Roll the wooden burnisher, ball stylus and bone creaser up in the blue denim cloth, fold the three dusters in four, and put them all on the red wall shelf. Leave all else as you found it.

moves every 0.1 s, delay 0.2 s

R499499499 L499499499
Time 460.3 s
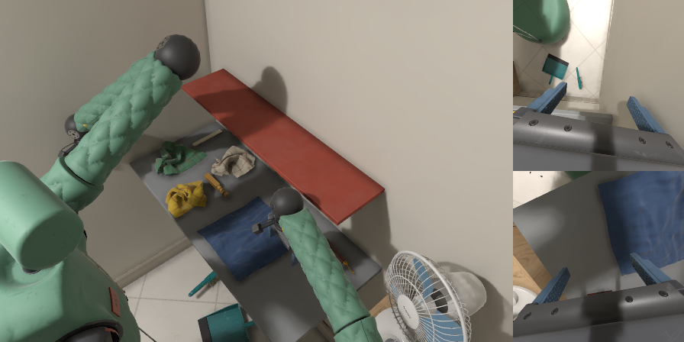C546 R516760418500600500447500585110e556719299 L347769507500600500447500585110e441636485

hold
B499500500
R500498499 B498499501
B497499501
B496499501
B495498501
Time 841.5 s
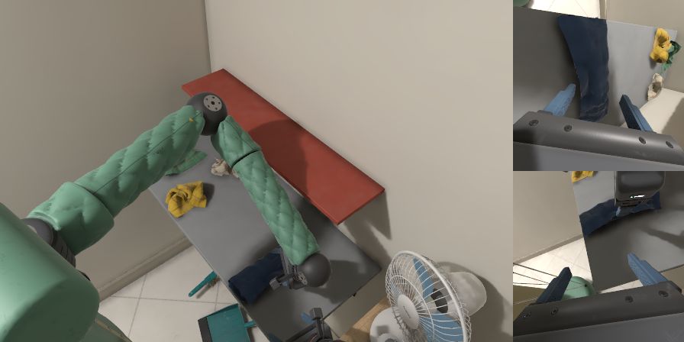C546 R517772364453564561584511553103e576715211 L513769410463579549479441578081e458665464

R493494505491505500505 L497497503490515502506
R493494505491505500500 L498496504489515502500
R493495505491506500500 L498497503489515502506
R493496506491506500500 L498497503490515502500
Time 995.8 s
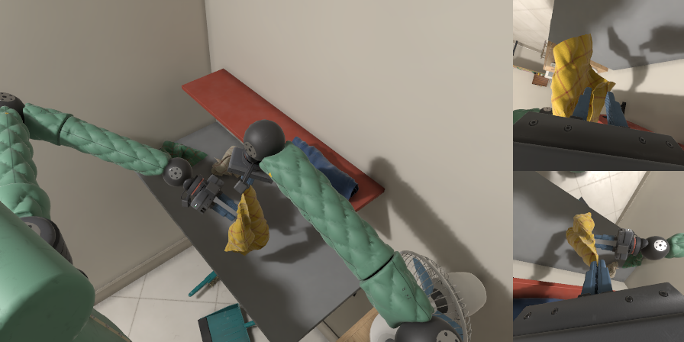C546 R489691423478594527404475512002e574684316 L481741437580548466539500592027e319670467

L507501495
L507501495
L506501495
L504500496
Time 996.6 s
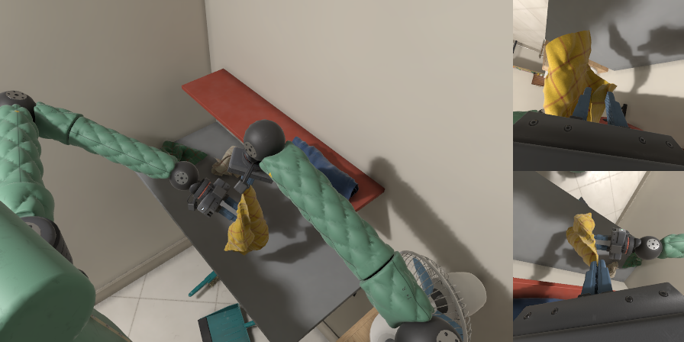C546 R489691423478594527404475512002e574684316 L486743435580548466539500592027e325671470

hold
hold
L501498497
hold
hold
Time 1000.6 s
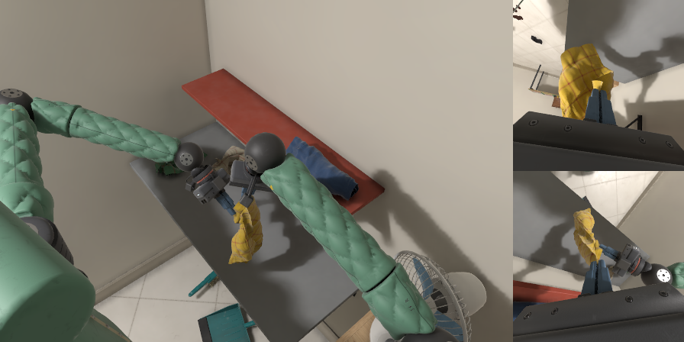C546 R489697419479594526402478500002e575687312 L479739437560567456560499580002e325669470

R500507491501496499500 L488491502510506510500
R500508491501496499500 L488491503510507510500
R500508492501496499500 L489491502509507509500
R500508492501496499500 L489491502510507510500
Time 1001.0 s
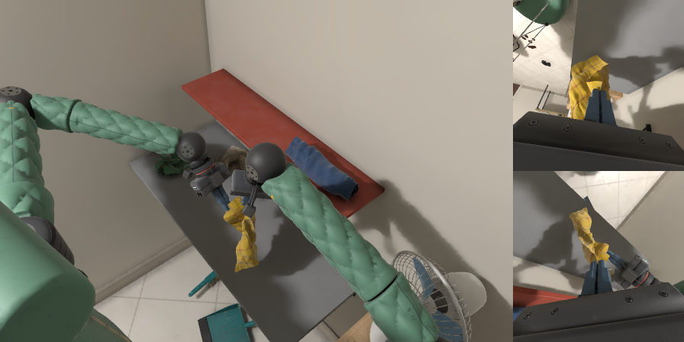C546 R490701416478594527402479495002e576690308 L474736439546579460567498574002e326667471

R500508492501497499500 L489491502510506510500
R500508491501497499500e499505498 L488490502510506510500e514492506
R499508492500496499500e499508498 L488490502510506510500
R498508492501496499500 L489488503510505510500
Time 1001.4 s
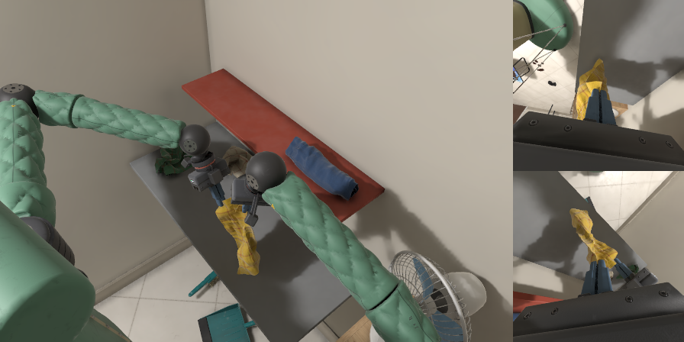C546 R490706413479594527402481490002e577692305 L470733441530590468574499567002e329666472

R497509493501496499500 L489488502510503510500
R497509493501496499500 L489488502511501509500
R498509494501496499500 L489487502512501509500
R498509493501497499500 L490486502512501509500
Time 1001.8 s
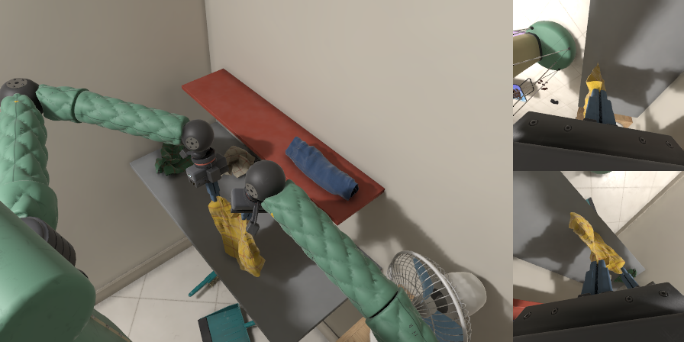C546 R489710410478594526403482484002e577695303 L465729442516597480578500563002e333663474

R498509493501497499500 L490486501513500510500
R498508493501496499500 L490486501512500510500
R498508493501496499500 L490486501512500509500
R497508494501497499500 L490487501511500508500
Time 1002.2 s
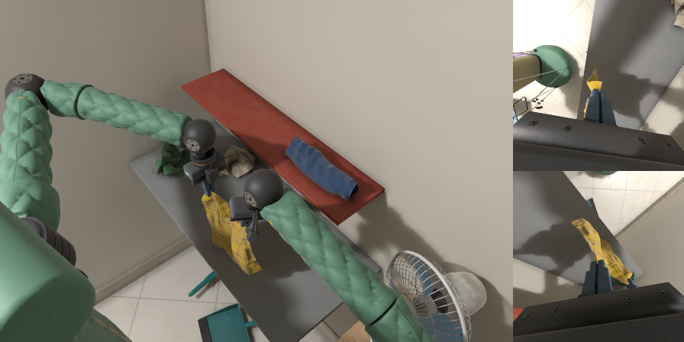C546 R488714408478594527404484480002e578697301 L461723443502600498578500563002e337660476

R497507494501497499500 L491488501510500507500
R498505495 L493491501507500506500
R499502497 L496494500
hold
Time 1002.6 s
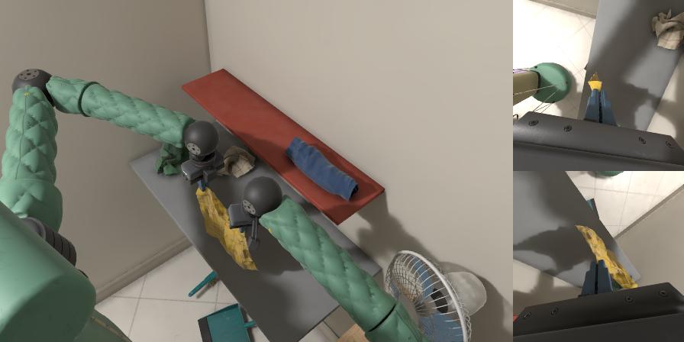C546 R488718406478594527404485475002e578699299 L457719444491599512578499563002e343658477

L499498498501501501500
L500498498
L500498498500500500500
hold
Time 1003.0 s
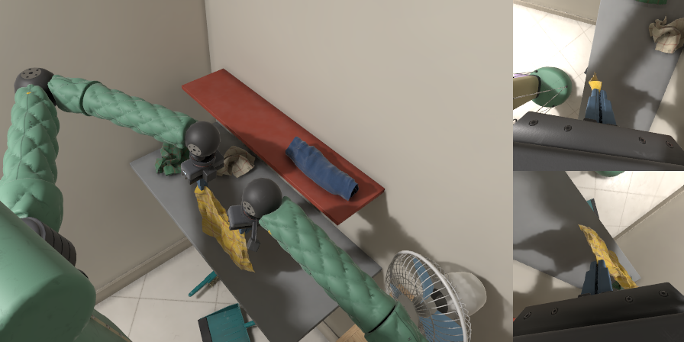C546 R487718406478594527404485475002e578700299 L456718445488598514578500562002e344657478

hold
hold
hold
hold
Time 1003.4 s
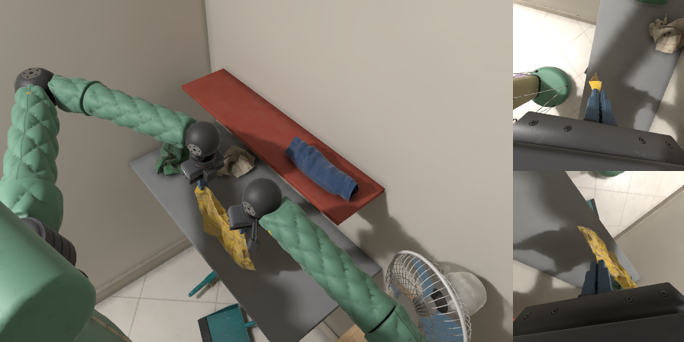C546 R488718406478594527404485475002e578700299 L456718445489598514578500562002e344657478

hold
hold
hold
hold
hold
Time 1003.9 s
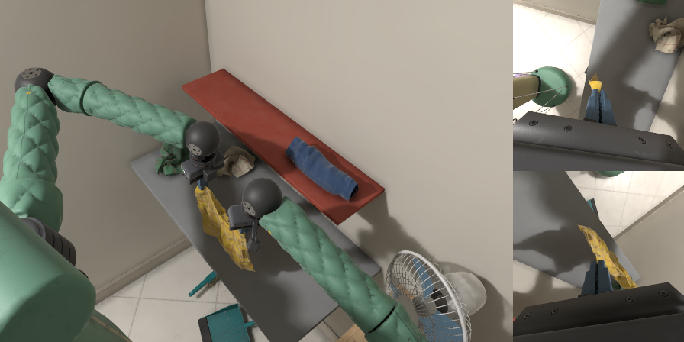C546 R488718406478594527404485475002e578700299 L456718445489598514578500562002e344657478

R497500496500499500500 L498499497
R494500494499499501500 L494500495499500501500
R489502489497500503500 L488502490496500503500
R484503484496500505500 L482503486494500505500
R479505480495499506500 L477505483493500506500
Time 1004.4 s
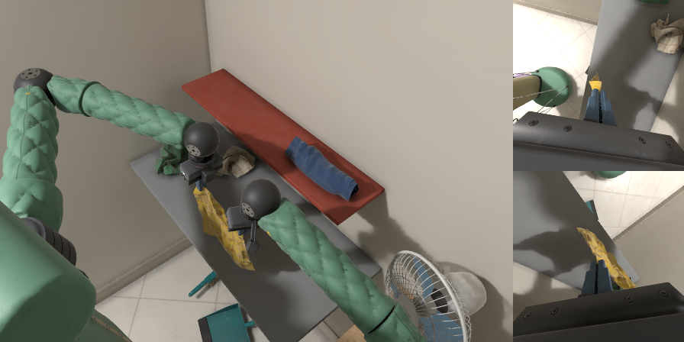C546 R486719405477594526405484474002e578700299 L455719444488598513578502563002e343657478

R477506479494499507500 L475507482493499506500
R476509479494499508500 L474509481492499507500
R477511479493500509500 L475510481492500507500
R480513481494500508500 L479513483493500508500
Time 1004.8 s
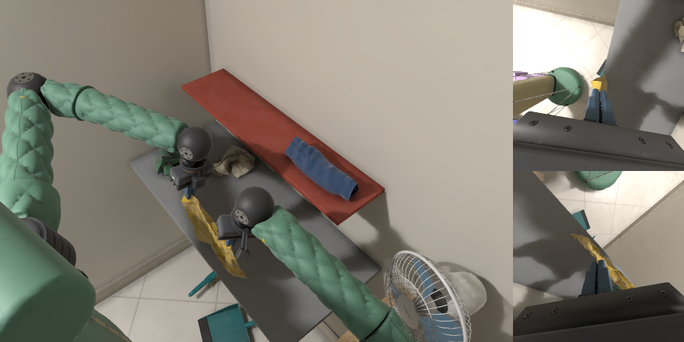C546 R478722397469593518407473475002e577704298 L445722437480598503577514562002e339660476

R482516483494500507500 L481516484494500508500
R486520487496500506500 L487519488496500506500
R491523492497500504500 L491523492497500503500e503502501
R495526495e493521493 L495526495
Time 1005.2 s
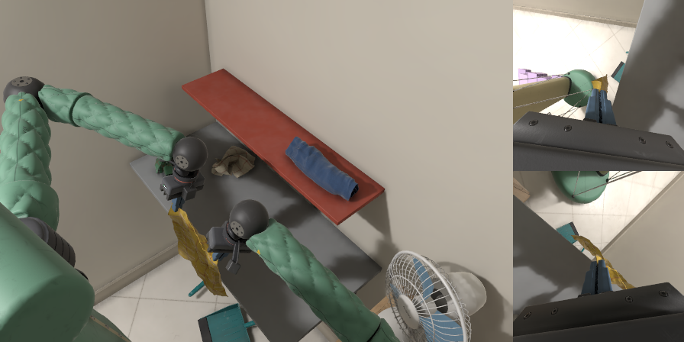C546 R469728390459591510410461479002e575712296 L437728430470595493575528560002e336662475

R498528497 L498527497
R499530498 L500529498
R500528499 L500528499
R501528500 L501528499
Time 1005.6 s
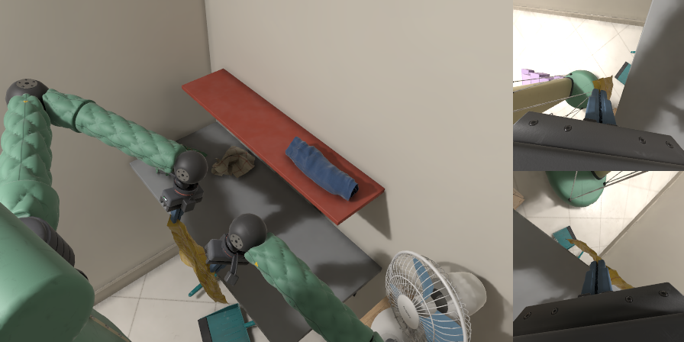C546 R468740388457590508411459479002e572721293 L435740429468594491574531560002e336664475

R502528500 L502527500e513503505
R506527503501500499500 L505527503501500499500
R509526505502500498500 L509525506502500498500
R512524508503500497500 L512524508503500497500
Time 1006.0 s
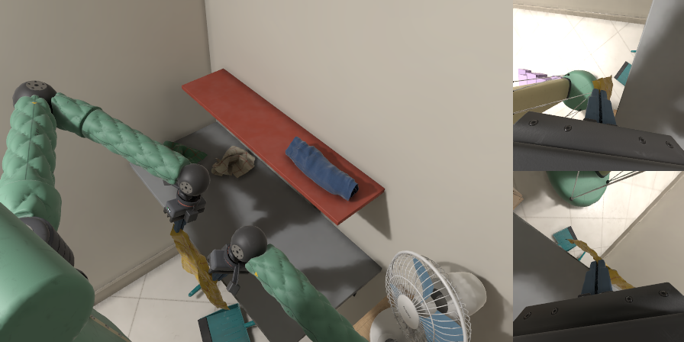C546 R468752389457590508411459479002e571727290 L436752430468594491574530560002e340667477

R514523510503500497500 L514523509503500496500
R515522510503500496500 L515522510503500496500
R515521510503500496500 L515520510503500496500
R515517511503500497500 L515517511503500497500
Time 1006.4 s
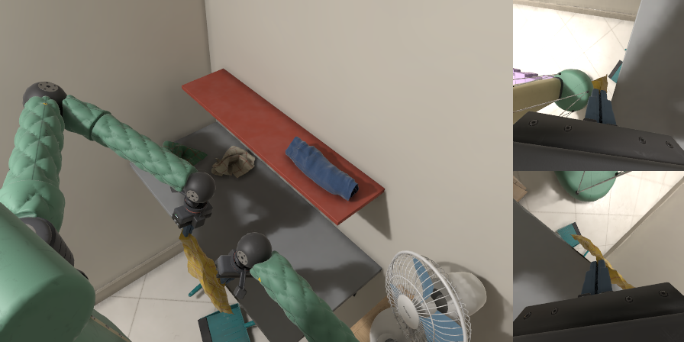C546 R474763393460591511410463478002e570730287 L441763434472596495575525561002e345668478

R516513512502500498500 L516513511502500497500
R516509512502500498500 L517509512502500497500e518501504
R517507513502500498500 L517506512e519500504
R517505512502500498500 L517504513502500498500e517500504
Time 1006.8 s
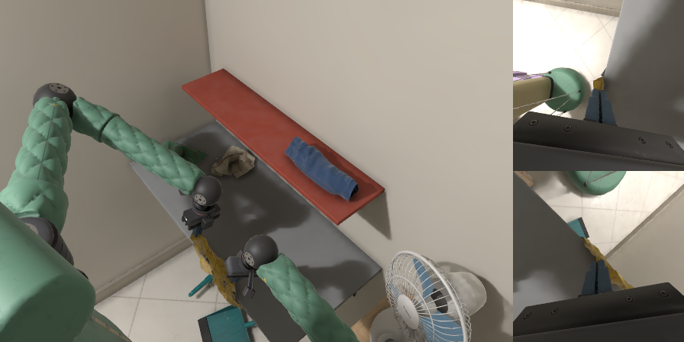C546 R480771399464592514408468477002e570731286 L448770439476597498576520562002e350670480

R518505513502500498500 L518504513e518501504
R517505513502500498500 L518505512502500498500e517502504
R518504513502500498500 L517504513502500498500e518502503
R517503512502500497500 L517503513502500497500e515500503
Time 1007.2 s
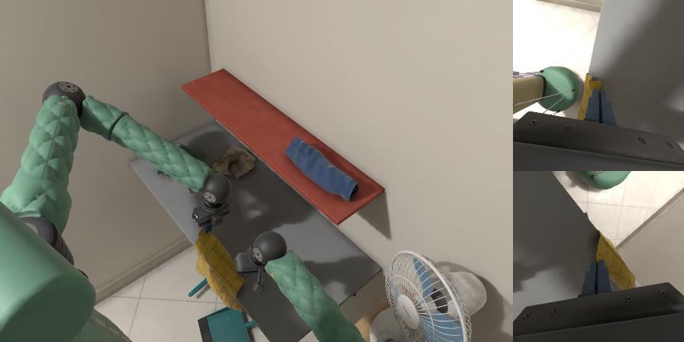C546 R488774405466593517407471476002e570730287 L455773445478598500577517562002e356670481

R517502512502500497500 L517502513502500497500e514500503
R517501512502500497500 L517501512502500497500
R517500513503500497500 L517500512503500497500
R516499512503500497500 L517499512503501497500
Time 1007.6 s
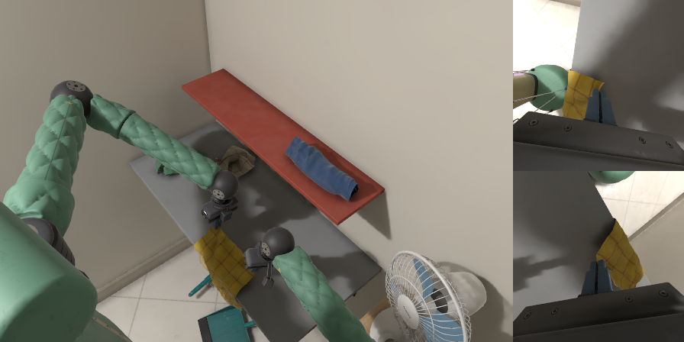C546 R495776411470593519406475475002e570729288 L463775451482598503577512563002e361670483

R517499512503500497500 L517499512503501497500
R517499512503500496500 L516499512503500496500
R517499513503500496500 L517499512503500496500
R516499513503500497500 L517499512503500496500
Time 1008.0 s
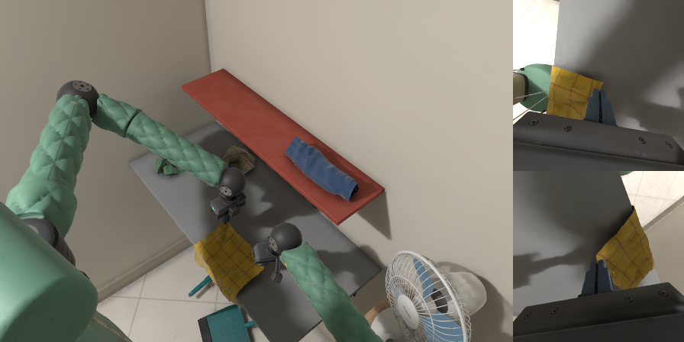C546 R502776416474594522406479474002e571727290 L470776457486599506578507562002e365670483

R516499512503500497500 L517499512503500497500
R516500511503500496500 L516499511503500496500
R515499511504500495500 L515499511504500495500e511500501
R514498511504500494500e496498506 L515498510504500494500e511499501
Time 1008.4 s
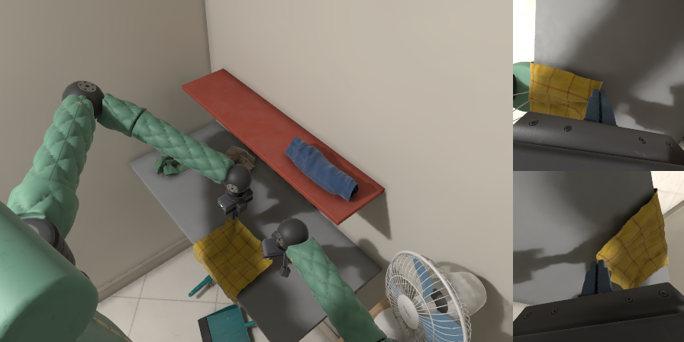C546 R509776422478594526405485474002e571725291 L477776463491599510578501563002e369671484

R514498510504500494500 L514498510505500494500
R514500509505500494500 L514499510505500494500
R515498510505500494500 L514498510505500494500
R514499510505500494500 L514498510505500494500
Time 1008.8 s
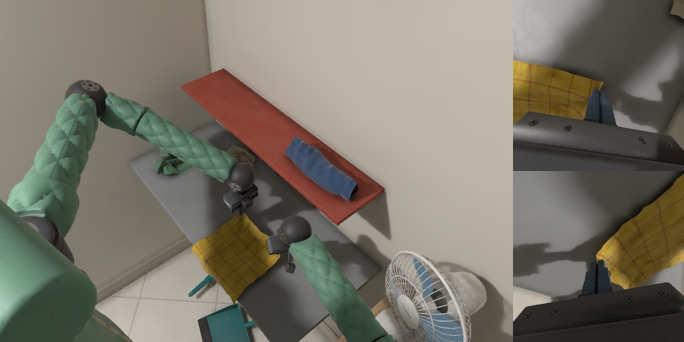C546 R515776427485594531404494473002e571723293 L483776468498599516577491563002e371670484

R513498510505500494500 L513498509505500494500
R513498509505500494500 L513498509504500494500
R511497507504500495500 L511498508504500495500
R508498504 L508498505
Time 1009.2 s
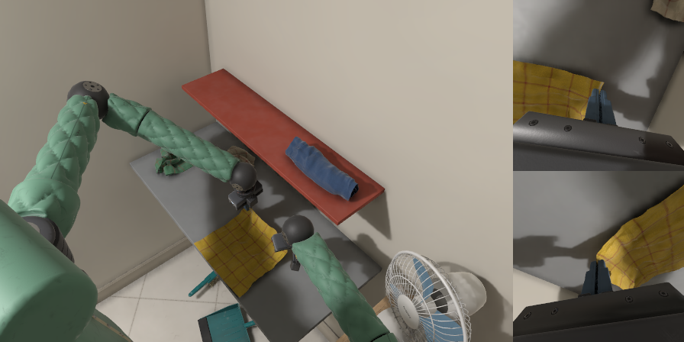C546 R521776432493592538404503473002e571722293 L489776472506597523576481562002e372671484

R504498502501500498500 L504498502502500498500
R501499500501500499500
R500498499
hold
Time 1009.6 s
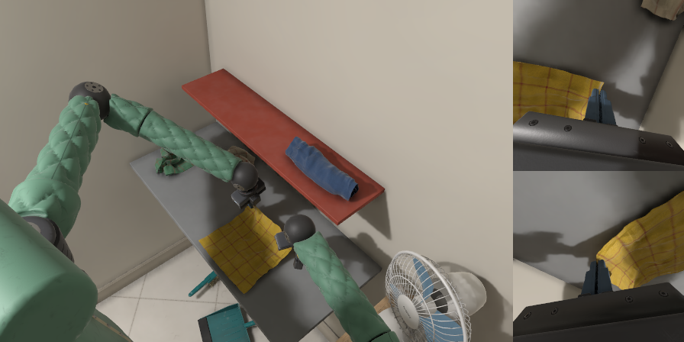C546 R524776434496591540404508473002e572721294 L492776475510596526575476561002e373672484

R500498499
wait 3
L499498500
hold
hold
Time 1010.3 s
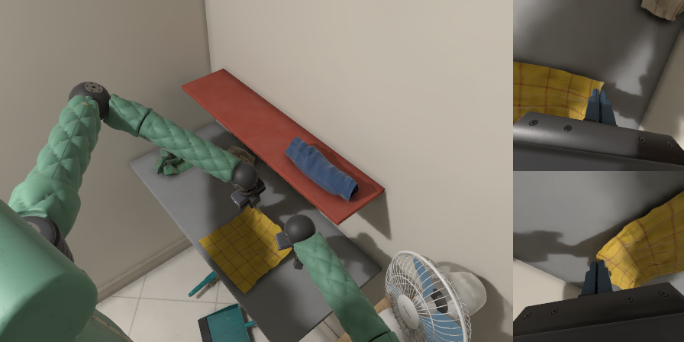C546 R524776434496591541404508473002e572721294 L492776475510596526575475561002e373672484

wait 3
R499497498 L499497498500500500500
R497495497500500500500 L498495496
R494491494 L495492494500500501500
R492488491499500501500 L492488492499500501500
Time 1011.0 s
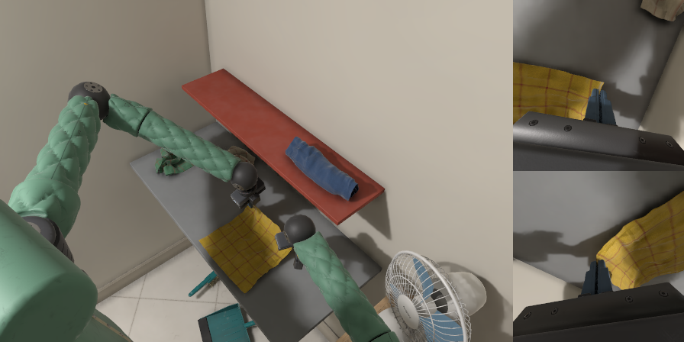C546 R524776434496591541404508473002e572721294 L491776475510596526575476561002e373672484

R491486489 L489486490499500501500
R489485488499500501500 L488485489499500501500e496493500
R487486488 L487486489e495493500
R487489488 L486488488e493498499
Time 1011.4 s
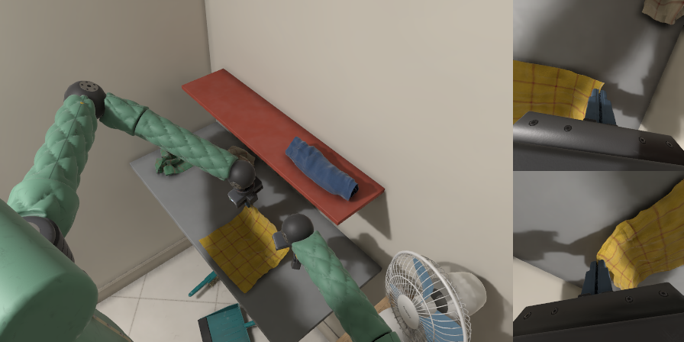C546 R521772431495592540404507473002e573720293 L489772472509596525576477561002e369671484

R486491487 L485491487501500500500
R485492486501500499500 L486492487502500499500
R485494485502500498500 L484494487502500498500
R486493486502500498500e498506497 L484493487502500498500
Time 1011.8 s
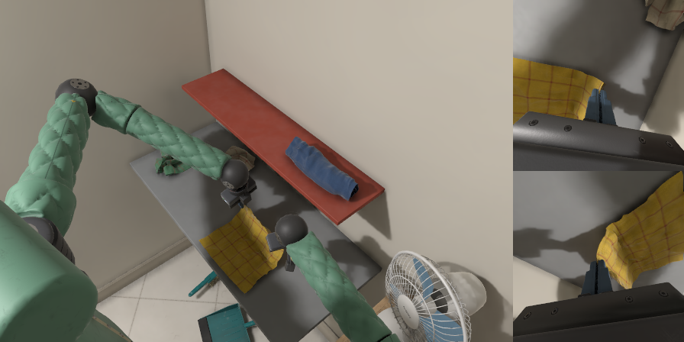C546 R516768427495592540404506473002e574719291 L483768468509597525576478561002e364669483

R485493486502500498500 L484493486501500498500
R485495486502500498500 L485495486502500498500
R485498487502500497500 L485498487502500497500
R485500487502500496500 L485500488502500497500
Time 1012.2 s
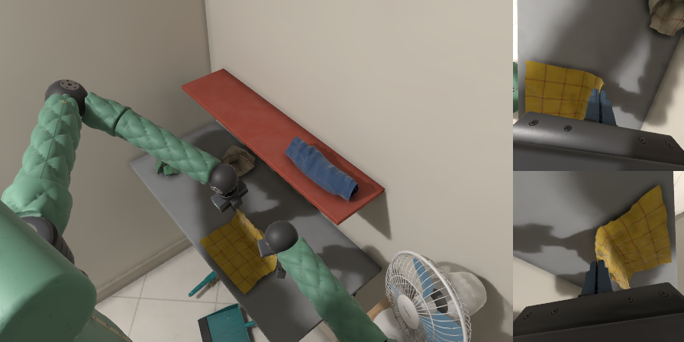C546 R510766421497591542404509473002e574720288 L477766462511596527575474561002e357669482

R485503487503500496500 L485502488503500496500
R486505487503500496500 L485504488503500496500
R486505487503500496500 L486505487503500496500
R486504487503500496500 L486505487504500496500
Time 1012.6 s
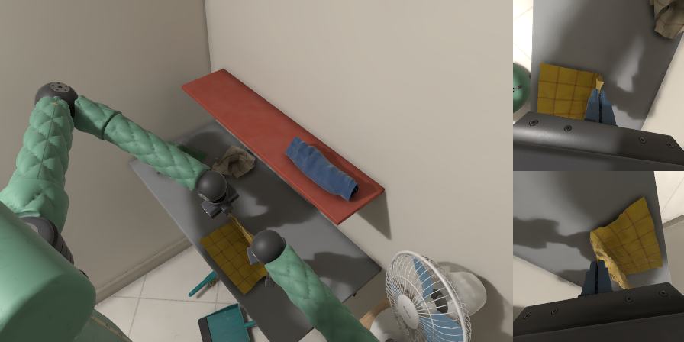C546 R504766416502589545405515474002e574722287 L470766458515594530574469560002e351670480

R486506487503500496500 L486506488504500496500
R487507488503500496500 L486506488503500496500
R487509488503500496500e494514497 L487508489503500496500e494502498
R488510489503500496500 L487510489503500496500
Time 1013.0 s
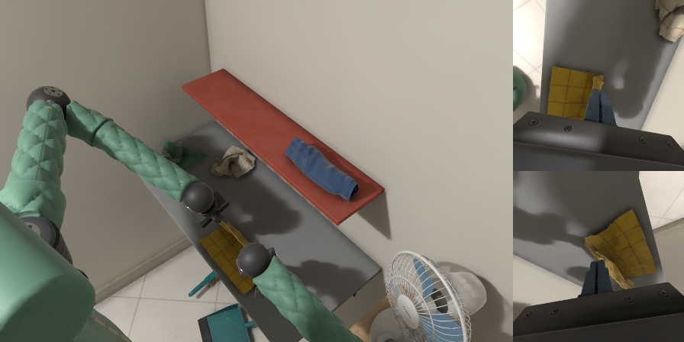C546 R498769411507587549406521475002e573724286 L465769453521591535572462558002e345673478

R489511489503500496500 L489510490503500496500
R489512490503500497500 L489511489503500497500
R489512490503500497500e499501502 L489512490503500497500
R490511490503500496500e503491508 L489512490502500497500
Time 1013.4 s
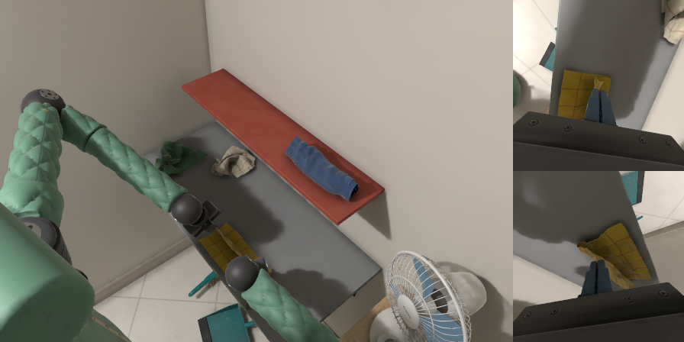C546 R493773407511584553407528476002e571730284 L459773449526589539569455556002e342674477

R491510491502500496500e502493507 L490511492502500496500
R492509493502500497500e498503503 L492509493502500497500
R494509494502500498500 L494509494503500497500
R495509495502500498500 L496508495503500497500
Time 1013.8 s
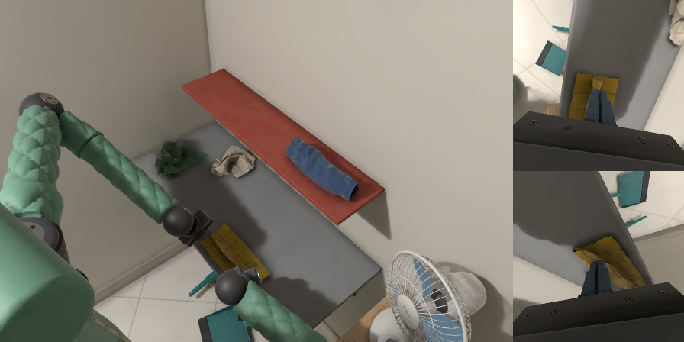C546 R489779403516581556408533477002e571729285 L455779445530586542567450555002e340676476

R496509496502500497500 L496508495502500497500
R496508496502500497500 L496508495502500498500
R496507496502500497500e499499504 L496507496502500498500
R496506496502500498500e502491508 L496506497502500498500
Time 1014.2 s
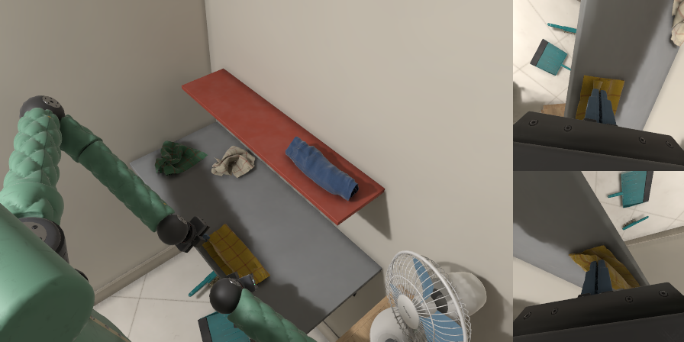C546 R487783401518579558410537478002e569732284 L453783443533583544565446553002e340679476

R497504497e505485512 L497504497
Re506483513 L499502498501500499500
R500500498500500499500
hold
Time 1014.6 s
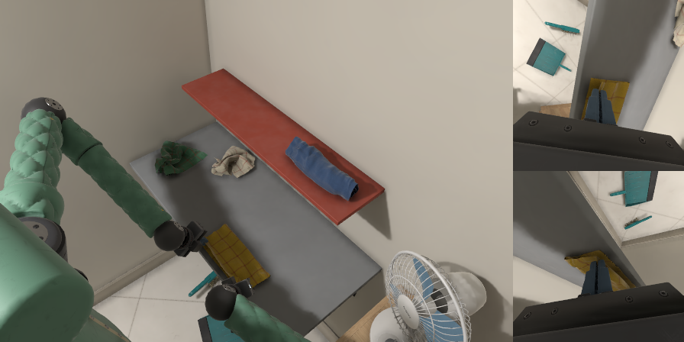C546 R485786400520577560411540479002e570730287 L452786442535581546564443552002e340680476

hold
R499498499
hold
hold
hold
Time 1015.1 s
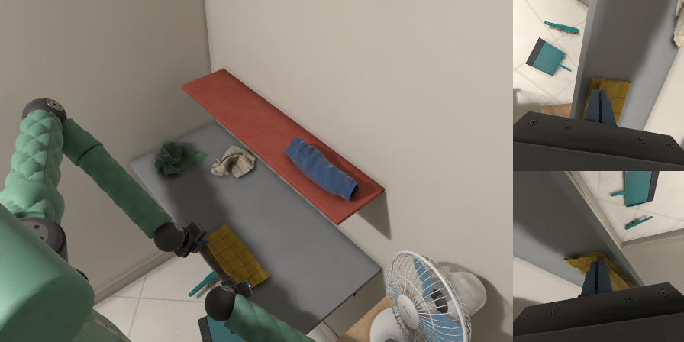C546 R485786400521577560411540479002e571727289 L452786442535581547564443552002e340681476

R501499500
R502499500 L502499500
R503499501 L503499501
R502499501 L503499501
R502499500
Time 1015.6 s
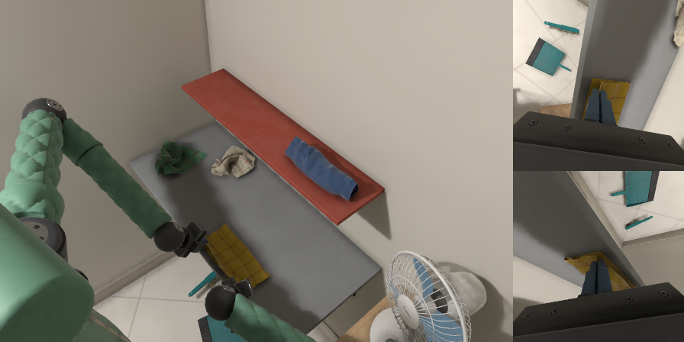C546 R486786400521577560411540479002e571727289 L452786442535581547564443552002e341681476

R501499499500500500512 L501499500500500500512
hold
hold
hold
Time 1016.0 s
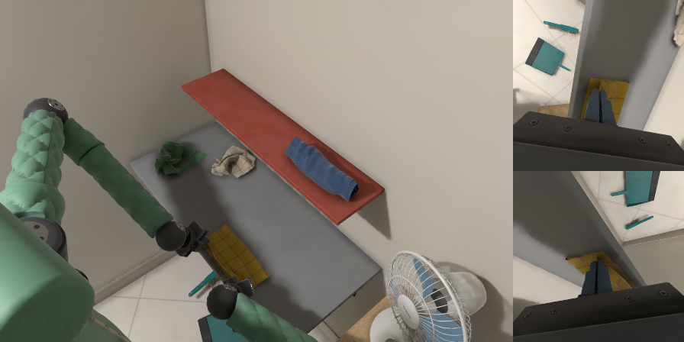C546 R487787401521577560411540479002e571726289 L453787443535581546564443552002e341681476

hold
R500498499 L499498499
hold
R499497498 L499497498
R499497497 L499496497
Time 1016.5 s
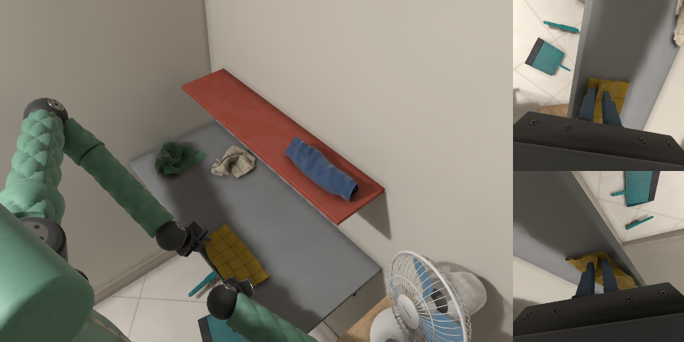C546 R487787401521577560411540479014e571726289 L453787443535581546564443552014e341681476

R499495496 L498494497
R499494495 L498493496
R498492494 L497492494
R497491493 L496490493
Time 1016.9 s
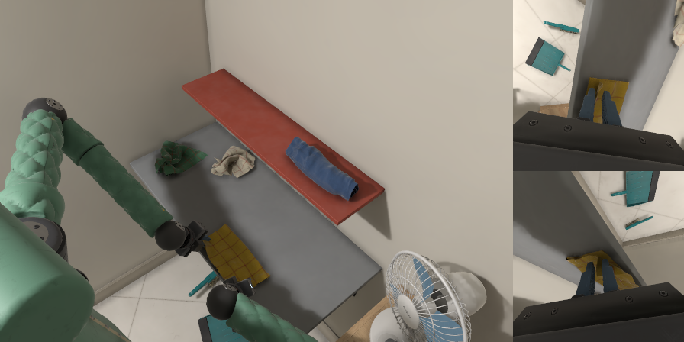C546 R487786400521577560411540479014e571726288 L453786443535581546564443552014e340680476

R497489491 L495488493
R497487490 L495487493
R497486491 L495485492
R496485491 L495485493
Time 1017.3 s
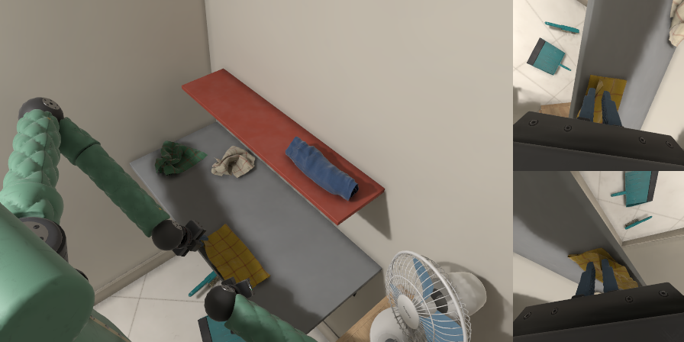C546 R486782398521577560411540479014e572725288 L451782441535581546564443552014e338680475

R498490494 L496489495
R499495497
hold
hold
